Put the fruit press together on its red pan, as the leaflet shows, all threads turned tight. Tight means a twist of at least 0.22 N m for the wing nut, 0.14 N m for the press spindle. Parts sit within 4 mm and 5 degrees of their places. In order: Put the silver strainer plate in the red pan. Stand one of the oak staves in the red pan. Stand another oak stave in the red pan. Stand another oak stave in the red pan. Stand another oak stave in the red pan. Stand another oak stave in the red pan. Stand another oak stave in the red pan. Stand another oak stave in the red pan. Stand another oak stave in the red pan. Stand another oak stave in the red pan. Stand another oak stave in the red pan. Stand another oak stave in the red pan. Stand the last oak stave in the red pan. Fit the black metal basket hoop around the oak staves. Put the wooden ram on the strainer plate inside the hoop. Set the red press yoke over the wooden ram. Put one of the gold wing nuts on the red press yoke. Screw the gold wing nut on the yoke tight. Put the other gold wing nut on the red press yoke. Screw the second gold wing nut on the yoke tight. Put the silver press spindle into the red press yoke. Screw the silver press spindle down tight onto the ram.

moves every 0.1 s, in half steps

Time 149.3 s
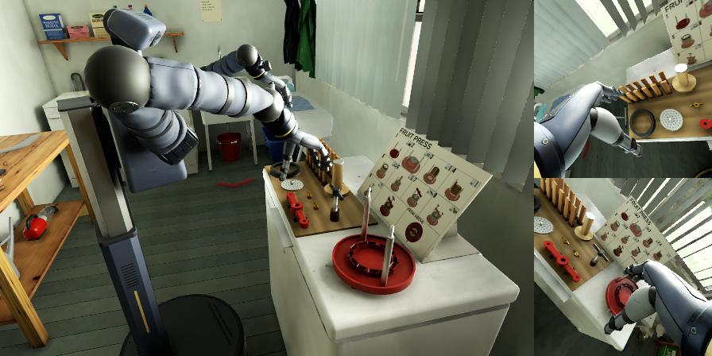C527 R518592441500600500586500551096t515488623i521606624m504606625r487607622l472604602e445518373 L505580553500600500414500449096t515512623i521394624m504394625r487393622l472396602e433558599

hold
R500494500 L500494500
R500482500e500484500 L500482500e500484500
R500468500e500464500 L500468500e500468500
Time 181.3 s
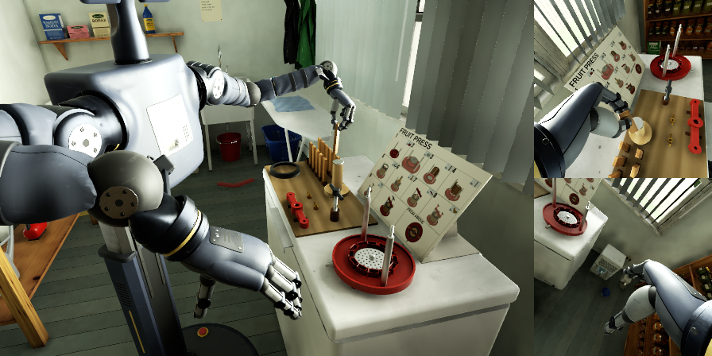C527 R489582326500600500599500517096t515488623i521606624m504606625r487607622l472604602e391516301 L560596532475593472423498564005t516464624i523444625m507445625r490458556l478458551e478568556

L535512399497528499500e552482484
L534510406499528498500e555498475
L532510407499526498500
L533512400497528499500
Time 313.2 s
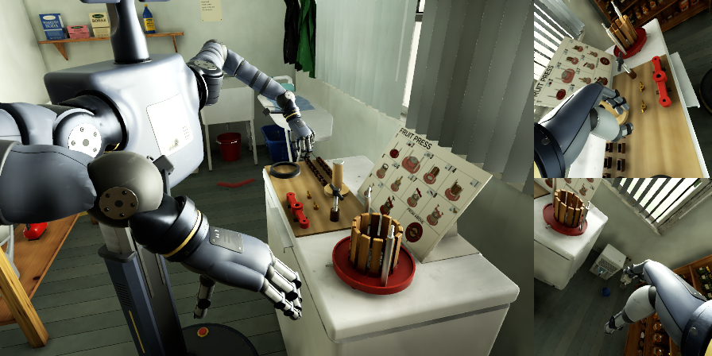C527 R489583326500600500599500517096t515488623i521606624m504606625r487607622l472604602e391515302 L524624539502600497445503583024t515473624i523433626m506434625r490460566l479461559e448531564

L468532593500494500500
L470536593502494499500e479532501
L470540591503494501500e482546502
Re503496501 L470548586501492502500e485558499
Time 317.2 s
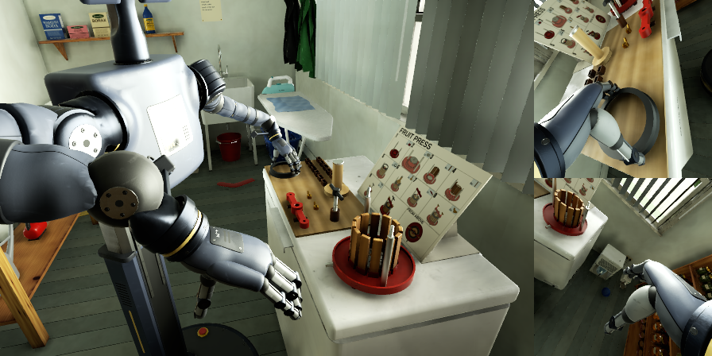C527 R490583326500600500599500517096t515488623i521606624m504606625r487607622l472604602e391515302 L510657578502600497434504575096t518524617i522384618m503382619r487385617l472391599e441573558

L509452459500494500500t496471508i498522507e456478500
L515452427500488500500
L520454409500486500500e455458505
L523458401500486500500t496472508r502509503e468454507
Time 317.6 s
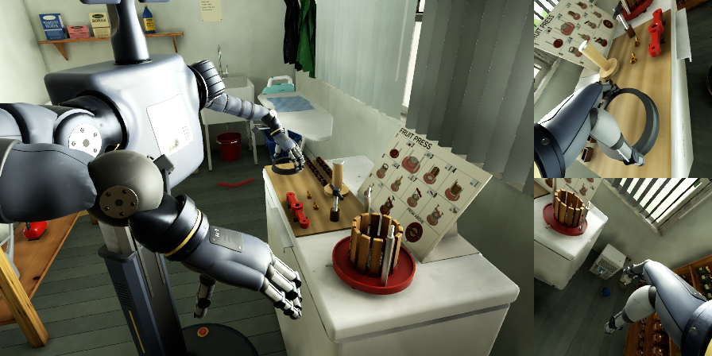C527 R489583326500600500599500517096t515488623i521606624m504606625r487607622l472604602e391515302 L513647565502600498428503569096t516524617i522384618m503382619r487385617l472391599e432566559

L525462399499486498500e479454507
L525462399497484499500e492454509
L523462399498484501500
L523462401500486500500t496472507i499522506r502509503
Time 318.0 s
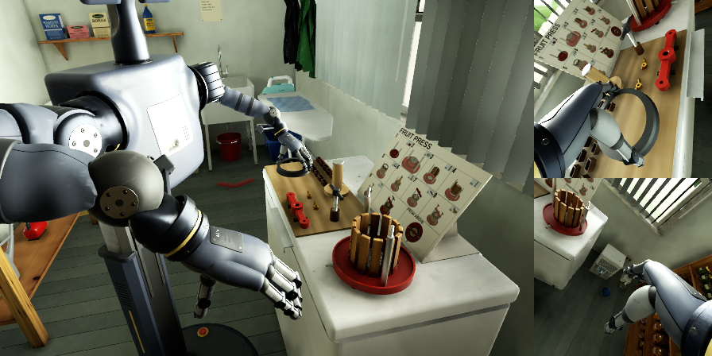C527 R490582326500600500599500517096t515488623i521606624m504606625r487607622l472604602e391515302 L519639543502600498420503560096t516525617i522384618m503383619r487386618l472391599e430555561

L521466406500488500500
L520470411497488499500e547446514
L519472413497488499500t495474507i498523506r502510503e545468508
L518472416498488501500e527506504
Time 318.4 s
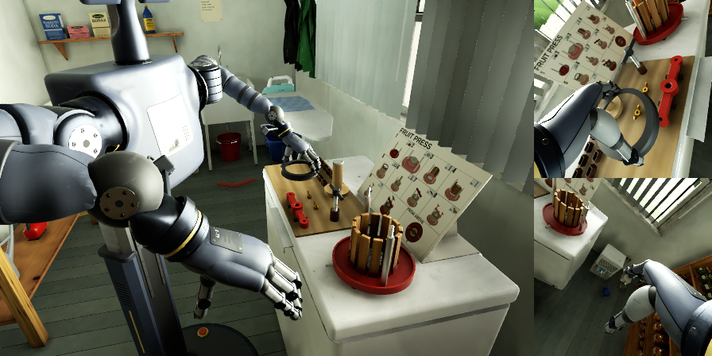C527 R490583326500600500599500517096t515488623i521606624m504606625r487607622l472604602e391515302 L523633525503600498416503554096t516524617i522384618m504382619r487385618l472391599e440543564

L518474416498488501500e519540500
L520474409500486500500e523560499
L521472402500484500500e552546499
L525472399500484500500t496476507m502514503r502511503e596508501
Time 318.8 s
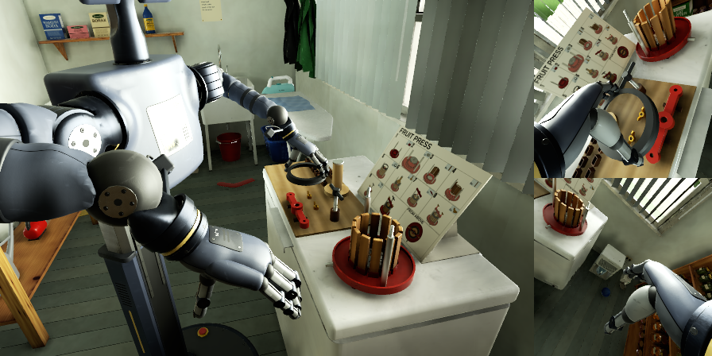C527 R489582326500600500599500517096t515488623i521606624m504606625r487607622l472604602e391515302 L528626502503600498410503544096t515524617i522384618m503382619r487385618l472391599e448553564

L527474398500486500500e635478492
L527474398499486498500e657456478
L525476399499486498500
L521476396498486501500e664460436
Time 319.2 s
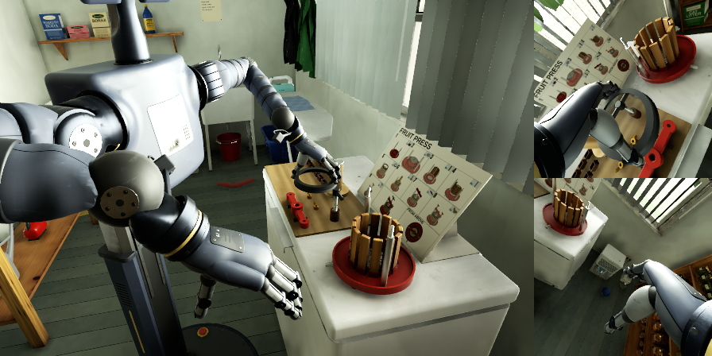C527 R490583326500600500599500517096t515488623i521606624m504606625r487607622l472604602e391515302 L533622482503600499407504536096t515525617i522385618m504383619r487386618l472391599e481545560

Re497506499 L523476393498484501500e652476419
L521476394500484500500t495477506i497523506e639488404
L521478394500486500500
L525478394500486500500
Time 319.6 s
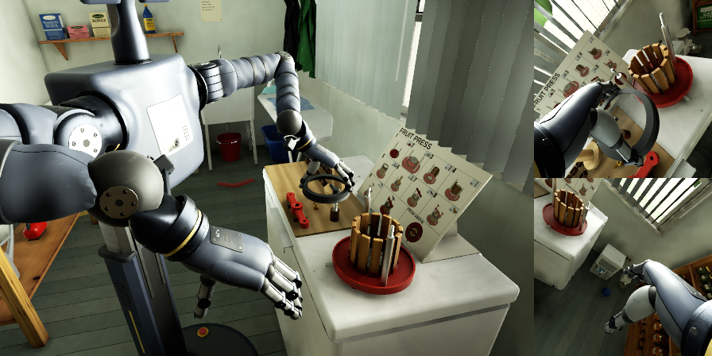C527 R490583326500600500599500517096t515488623i521606624m504606625r487607622l472604602e391515302 L539616456504600499403504523096t515524617i522385618m504383619r487386618l472391599e512541539

L526480396500486500500
L528480397500486500500t496478506i497524506r503512504e571488385
L536486401500486500500e556488386
L552496410499484498500e541498397
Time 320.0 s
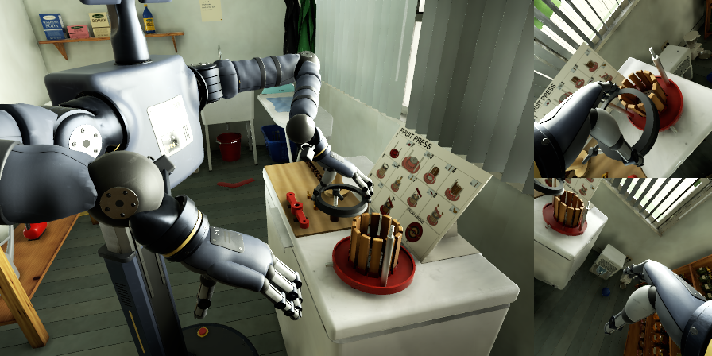C527 R490583326500600500599500517096t515488623i521606624m504606625r487607622l472604602e391515302 L546612433503600499401503512096t515524617i522385618m504383619r487386618l472391599e528539513

L566508427499482498500e529508410
L578524456500484500500e516516442
L580536486500488500500r502513504e510518467
L556538502499492498500
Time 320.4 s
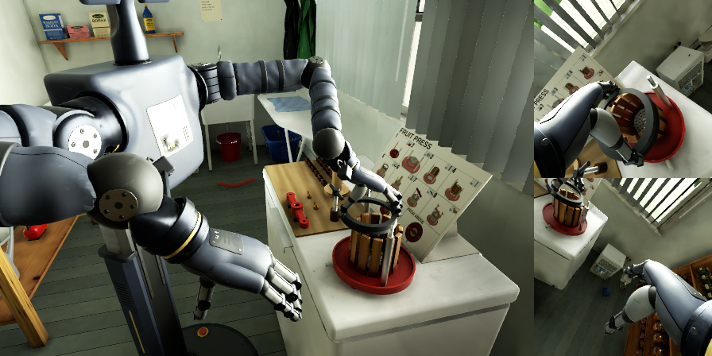C527 R490583325500600500599500517096t515488623i521606624m504606625r487607622l472604602e391516302 L562618422503600500400503500096t515524617i522385618m504383619r487386618l472391599e533542499

L529528505499496498500
L510514503
L503504501i497525507r503514504
hold
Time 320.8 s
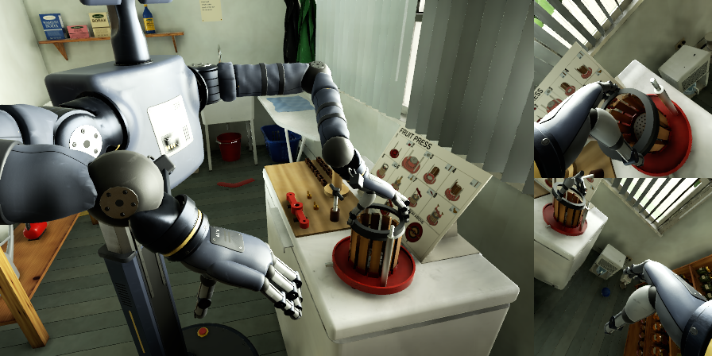C527 R490582326500600500599500517096t515488623i521606624m504606625r487607622l472604602e391516302 L566622423504600500400504498096t516524617i522385618m504383619r487386618l472391599e533544498

hold
hold
L501504502497500499500
L500508500496500499500
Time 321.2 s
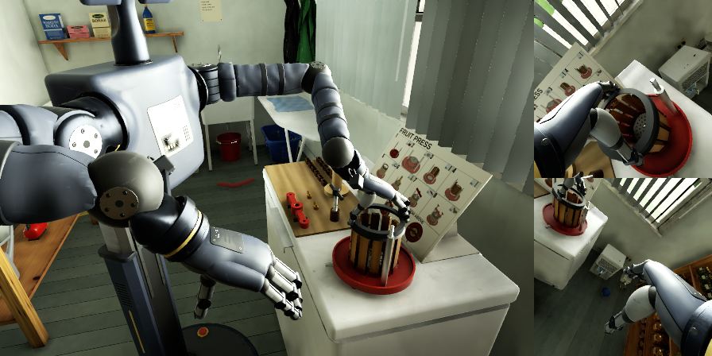C527 R490583326500600500599500517096t515488623i521606624m504606625r487607622l472604602e391516302 L566622423504600499400504498096t516524617i522384618m504383619r487386618l472391599e533545498

L500508500496498499500
L500508500
L500510500
L500510500
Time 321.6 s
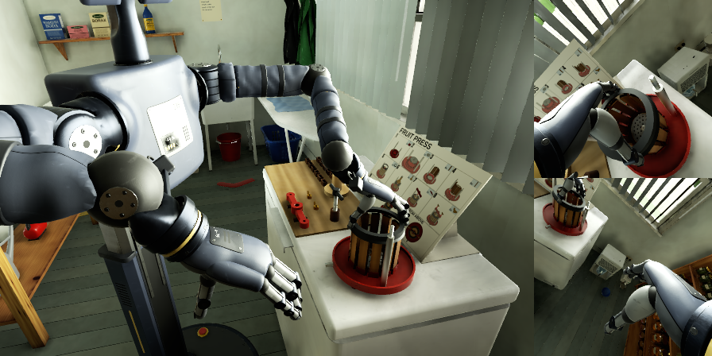C527 R490583326500600500599500517096t515488623i521606624m504606625r487607622l472604602e391516302 L566624422504600497400504497096t516524617i522385618m504383619r487386618l472391599e533547498

L500510500t496478506i497526506r503515504
L500510500
L500510500
L498510501
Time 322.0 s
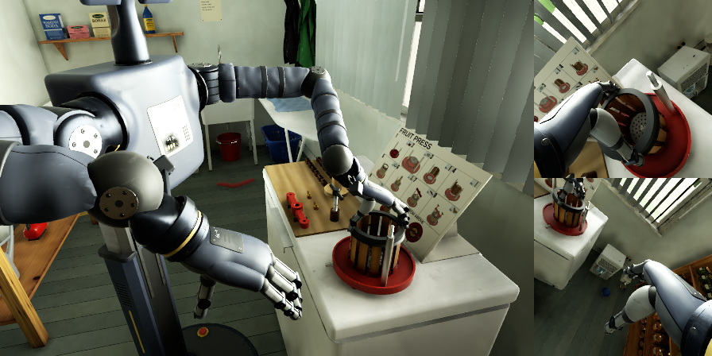C527 R490583326500600500599500517096t515488623i521606624m504606625r487607622l472604602e391516302 L566627422504600497400504497096t516524617i522385618m504383620r487386618l472391599e533548498

L498508501
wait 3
L500504500t497486505i498516505m501508502r502509503
L500506500t499498501i500503501m500501500r500502501
L501504502t498501499i500499499m500499499r500499499l500499499
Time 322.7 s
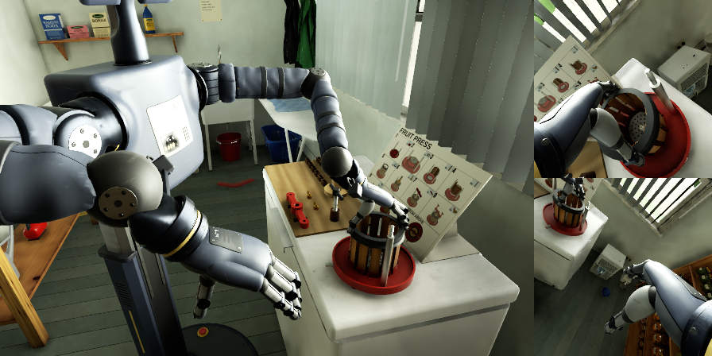C527 R489583326500600500599500517096t515488623i521606624m504606625r487607622l472604602e391516302 L566628422505600497400505497096t517525617i522384618m504382619r487385618l472391599e533549497

L501502502t500502498i500498498m500498498r500498498l500497498
Lt500504497i500498498m500497497r500497498l500496497
L502498499t498505496i499495496m500495495r501496497l500491493
Lt496510489i499488490m500490491r501487489l498485485
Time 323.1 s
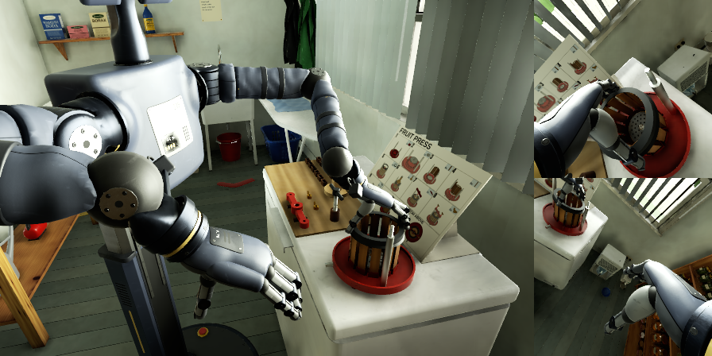C527 R490583326500600500599500517096t515488623i521606624m504606625r487607622l472604602e391516302 L566628423504600497400504497096t517528614i522381615m504379616r487382616l472389597e533549498

L500492500t498508490i499491492m500492493
L498478501t500504495i500495496r500493493l498492491
L498464501t501500500r500497498e500478506
L500458500e500474506
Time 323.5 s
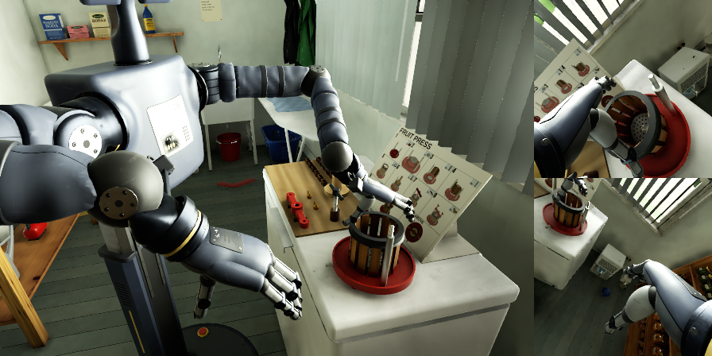C527 R490582326500600500599500517096t515488623i521606624m504606625r487607622l472604602e391515302 L566623422504600497400504497096t515536606i521371608m504370609r488371605l469375584e533546498

L501462502e500474506
L501478502l500500501
L500492500
L500500500
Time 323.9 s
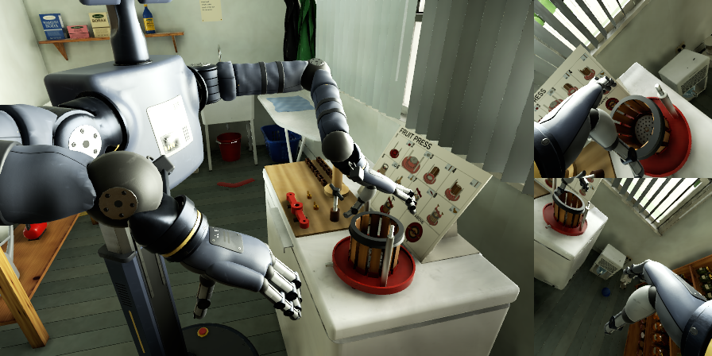C527 R489583326500600500599500517096t515488623i521606624m504606625r487607622l472604602e391515302 L566618423504600497400504497096t515536607i521371608m504370609r488370605l469376584e533543499

hold
hold
Lt500498503i500503503m500502502r500502501
Lt503492508i501509508m501507506r499525509l500506507
Lt500485512i502516513m502513511r500567501l504541521
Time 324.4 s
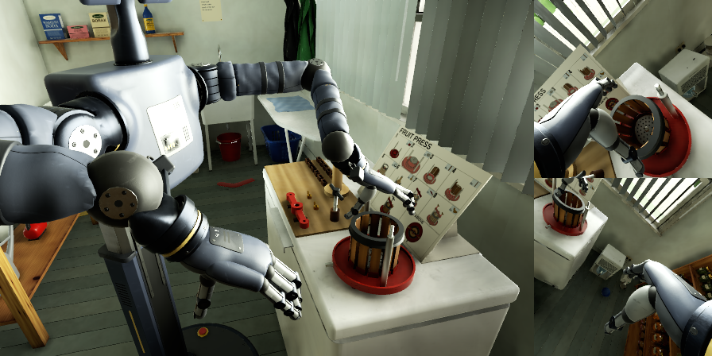C527 R489583326500600500599500517096t515488623i521606624m504606625r487607622l472604602e391515302 L566618423504600497400504497096t516531612i522376613m504374613r487385612l469379589e533543499

Lt500481512i502517512m502517512r501580475l508576506
Lt501484509m502515510r503561452l509575470
Li500509504m501511506r502526460l506544458
Lt500496502i500505502l502511468
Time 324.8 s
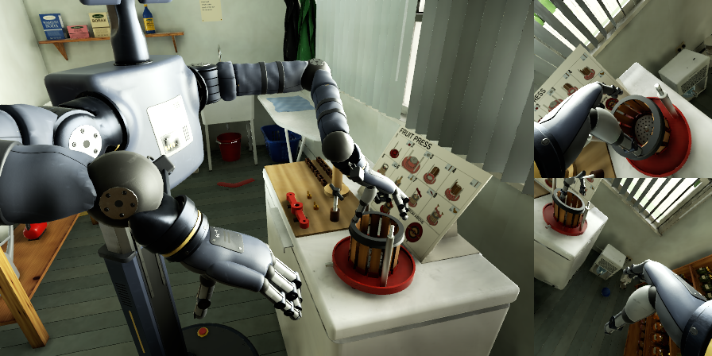C527 R490583326500600500599500517096t515488623i521606624m504606625r487607622l472604602e391515302 L566618423504600497400504497096t517513623i523392624m506392625r490460569l479461567e533543499

Lm500503501l500500490
L500496500t498496501i500508501m500505500r500500498l500499496
L499478503t499488501i500515501m500513500
L500456513t499489501i500514500m500513500
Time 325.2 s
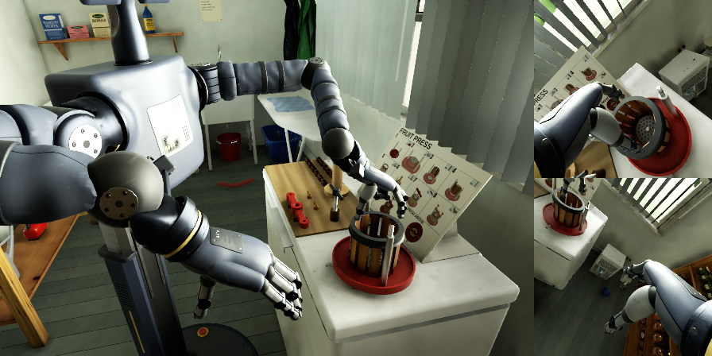C527 R490583326500600500599500517096t515488623i521606624m504606625r487607622l472604602e391515302 L566615423504600497400504497086t515505624i523405625m506402625r490460566l478461560e532542500

L497446541500498500500t500487500i500512500m500513500
L491448573501496502500t500488500i500506500m500512500
L490460594501496502500t500489500i500506500m500510500e467476589
L491476604501496502500t500494500i500505500m500505500e458482595
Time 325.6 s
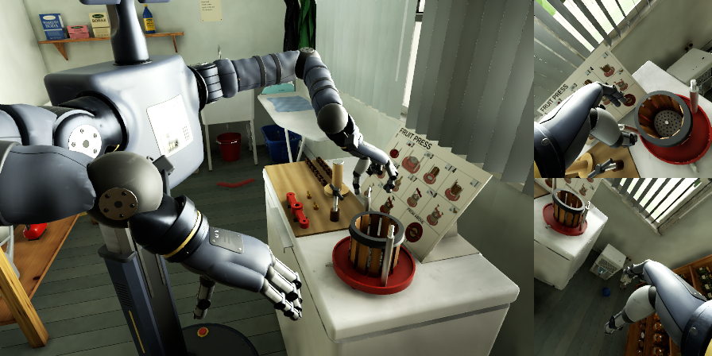C527 R489582326500600500599500517096t515488623i521606624m504606625r487607622l472604602e391515302 L564605440504600498400504494061t515491624i523415625m506416625r490460566l478461560e528537515

L492492608501496502500t500497500i500503500m500501500e450496595
L494502606501496502500t500488499i500506500m500505499r500500498l501500498e443506593
L496508605501496502500t500497500i500502500m500502500r501500500l501500499e438512585
L496512607501494502500t500491500i500505500m500506500r500500498l501500498e432514580
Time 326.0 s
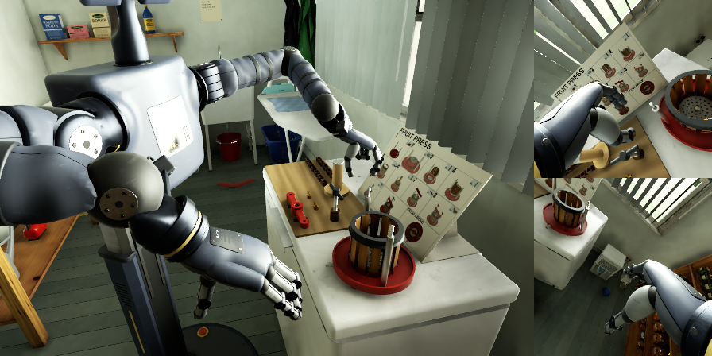C527 R490583326500600500599500517096t515488623i521606624m504606625r487607622l472604602e391516302 L563606464503600498400502491050t515484624i523420625m506419625r490460565l479461559e515537535

L497514609501494502500t500505500i500498500m500499501r500500501l500500501e428514575
L496512607501496502500t500505500
L496516607503496501500
L496518607503496501500r500500501
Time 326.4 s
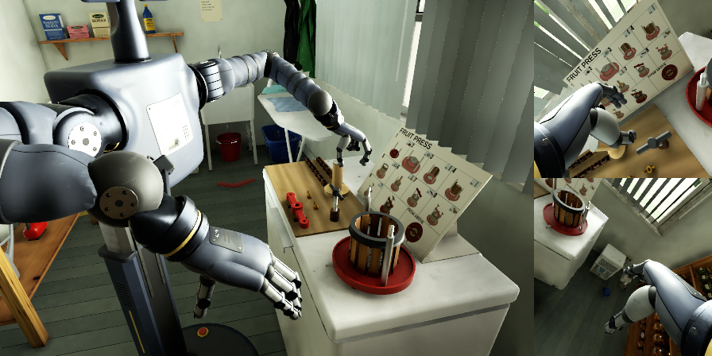C527 R489583326500600500599500517096t515488623i521606624m504606625r487607622l472604602e391515301 L562609488502600499401501487055t515488624i523418625m506418625r490460566l479461560e498540551

L498516606500494500500m500499500
L498516606500494500500
L496518607501496502500e424516530
L496520605501496502500e428518525
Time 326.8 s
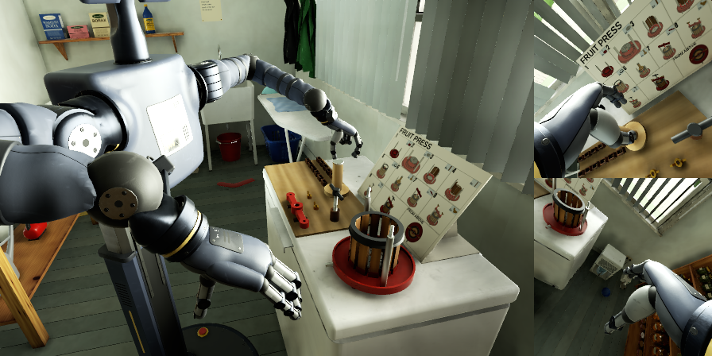C527 R489583326500600500599500517096t515488623i521606624m504606625r487607622l472604602e391515302 L561612509501600499401501484056t515489624i523418625m506418625r490460566l479461560e480544560

L495526597501494502500e443514517
L495534584
L496536556502498499500
L497532528502498499500
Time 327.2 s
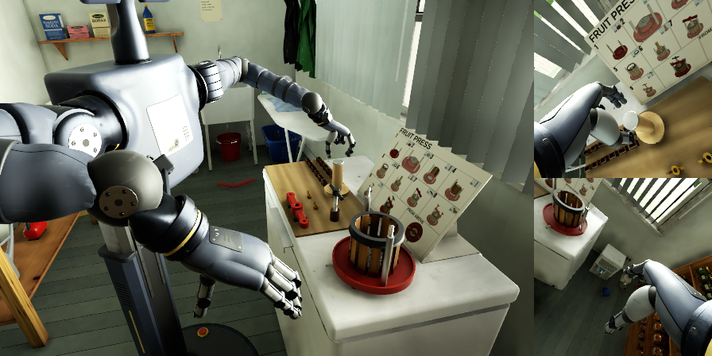C527 R489582326500600500599500517096t515488623i521606624m504606625r487607622l472604602e391515302 L560619527500600499402500481056t515489624i523418625m506418625r490460566l479461560e470546563

L499520509
hold
hold
L500498500
L500502500t500495500i500504500m500504500
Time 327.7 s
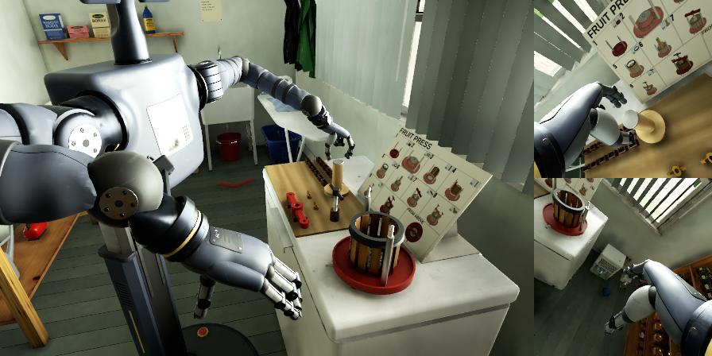C527 R489583326500600500599500517096t515488623i521606624m504606625r487607622l472604602e391515302 L560622528500600500402500481056t515489624i523418625m506418625r490460566l479461560e470545563

L501518502500498500500i500505500m500505500
L501536502t500495500m500505500
L501540502t500496500i500505500m500505500
L502534499t500496500i500504500m500505500
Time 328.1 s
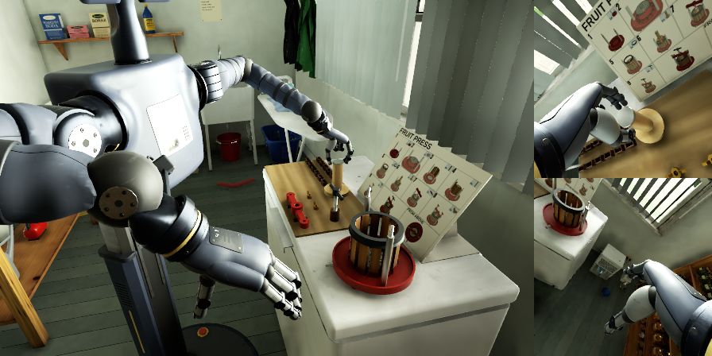C527 R490583326500600500599500517096t515488623i521606624m504606625r487607622l472604602e391515302 L560628528500600500402500480045t515483624i523423625m506423625r490460566l479461560e474545562

L500520500t500496500i500504500m500505500
L499506498t500496500i500504500m500505500
Lt500496500i500504500m500505500
Lt500496500i500504500m500501500
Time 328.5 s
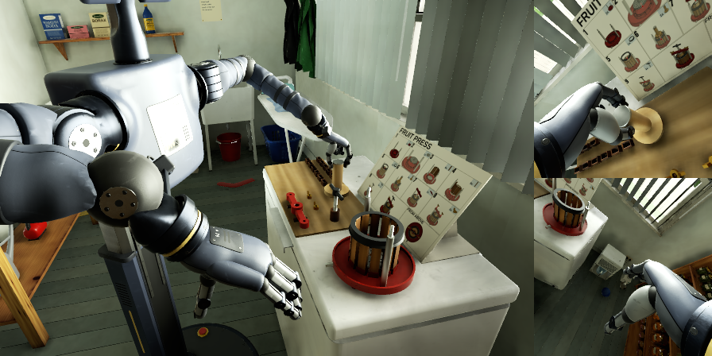C527 R490583326500600500599500517096t515488623i521606624m504606625r487607622l472604602e391515302 L560631528500600500402500480036t515480624i523428625m506428626r490460566l479461560e475545562

Lt500499500i501500500m500501499
Lt500489498i500504499m500506498r500500499l500500499
Lt502478495i499509498m500512496r500500497l500500497
Lt502472491i498513497m499515495l501500497
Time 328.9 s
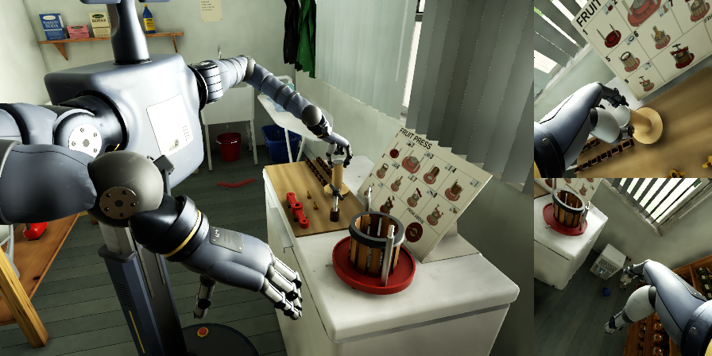C527 R490583326500600500599500517096t515488623i521606624m504606625r487607622l472604602e391515302 L560631528500600500402500480034t515478624i524429625m506429625r490460566l478461559e475545562

Lr500500497
Lt502475493r500500497l501499498
L500496500t501481495i499510498m500512496l501500498
L500478500r500500497l500500498
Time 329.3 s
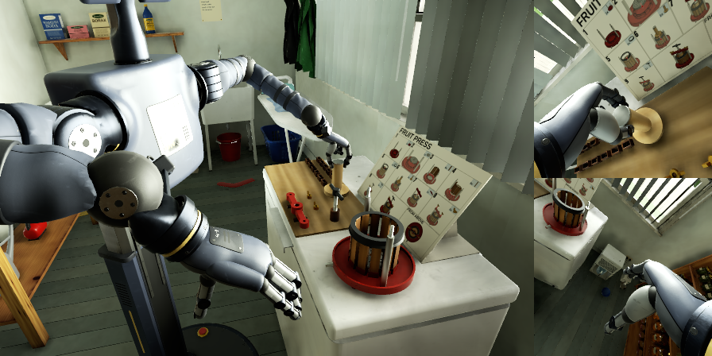C527 R490583326500600500599500517096t515488623i521606624m504606625r487607622l472604602e391515302 L560631528500600500402500480033t515477624i523430625m505430625r490460561l479460556e475545562

L500456494m500511497r500500497l500500498
L497434473l500500498
L492420452500502500500t501479494m500512496r500499497l500499498
L491416437500504500500t502476493i499512497m500514495l500499498
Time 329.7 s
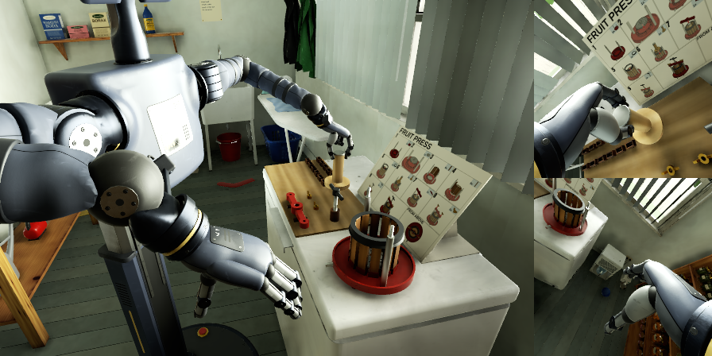C527 R490582326500600500599500517096t515488623i521606624m504606625r487607622l472604602e391515302 L560618523500600500402500480033t515477624i524430625m506429626r490460558l479460553e472545562

L492418433500506500500t502474492i498513496m500515494
L493422430t502472491i498514496m500516494r499499499l500499499
L493426429500504500500l500499499
L493432422500504500500r500498499
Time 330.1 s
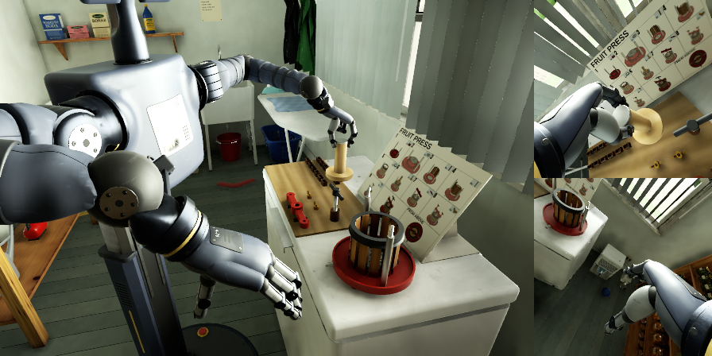C527 R490583326500600500599500517096t515488623i521606624m504606625r487607622l472604602e391515302 L558600507501600500401501484032t515477624i524430625m506430625r490459557l478458552e476544561

L492442414501504502500
L493462405501506502500
L493482399
L486494397500504500500e581478451
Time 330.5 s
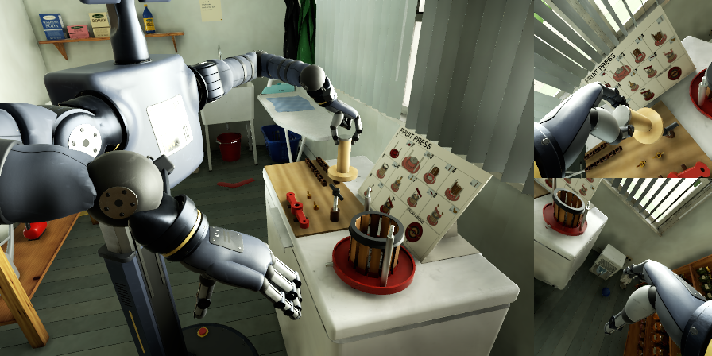C527 R489583326500600500599500517096t515488623i521606624m504606625r487607622l472604602e391515302 L556592487500600500401500487032t515477624i524430625m506430625r490457556l478458551e492540555

L482496396500504500500e582472444
L474494399500504500500
L468492401498504501500
L468490401498504501500
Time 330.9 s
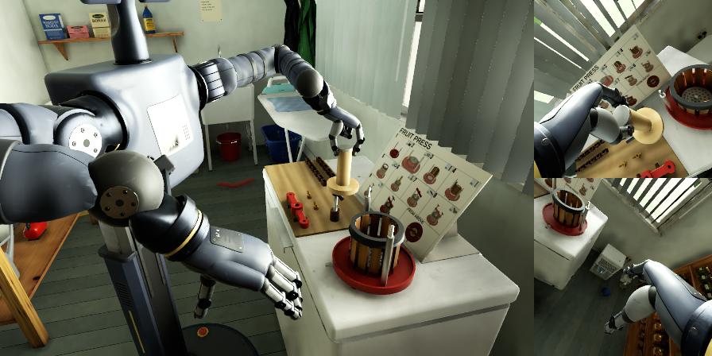C527 R490583326500600500599500517096t515488623i521606624m504606625r487607622l472604602e391515302 L551590464500600500400500490032t515477624i524430625m506430625r490457556l478458551e509535541

L470490400500504500500e570476415
L485490400500506500500e564474409
L506490401e556482405
L537496409500504500500e544488413
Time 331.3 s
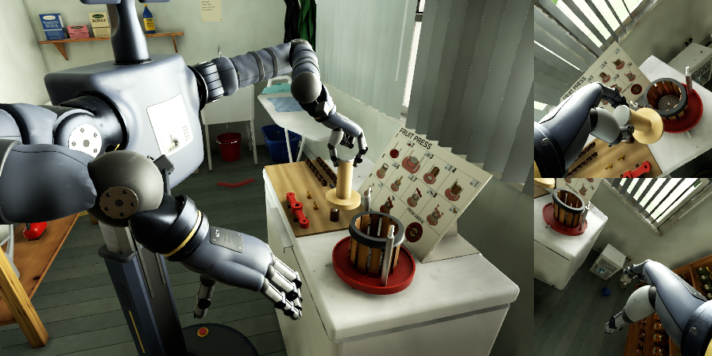C527 R490582326500600500599500517096t515488623i521606624m504606625r487607622l472604602e391515302 L548589444500600500400500493032t515477624i524430625m506430625r490457556l478458551e524531521

L560500421500506500500
L571502436
L571504448498504501500
L550512468
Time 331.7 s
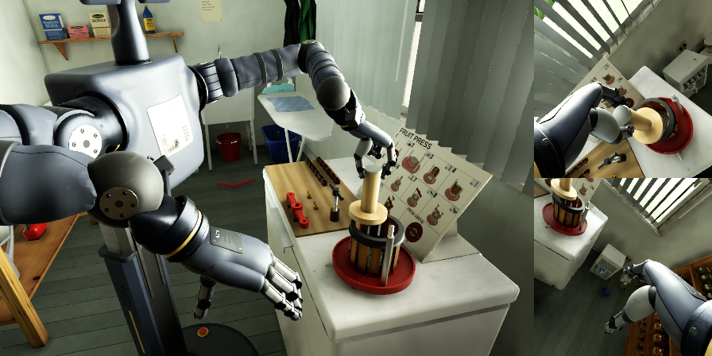C527 R490583326500600500599500517096t515488623i521606624m504606625r487607622l472604602e391515302 L562590426499600500400499497032t515477624i524430625m506430625r490457556l478458551e530531506

L526516485
L511510496
L503502501
L499498503499500498500
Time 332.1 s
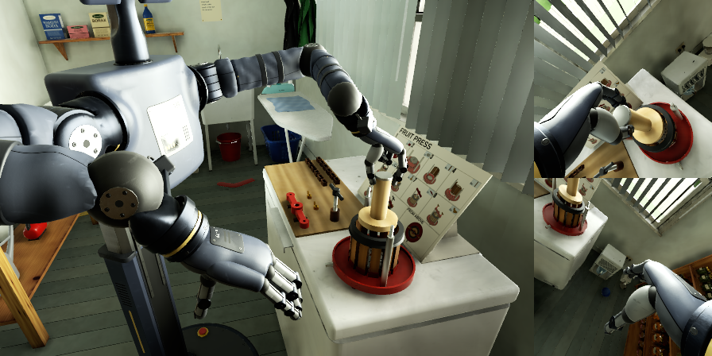C527 R490583326500600500599500517096t515488623i521606624m504606625r487607622l472604602e391515302 L566592424499600500400499497032t515477624i524430625m506430625r490457556l478458551e531533504

hold
L501502502
L501516502499500498500
L501534502e501514504
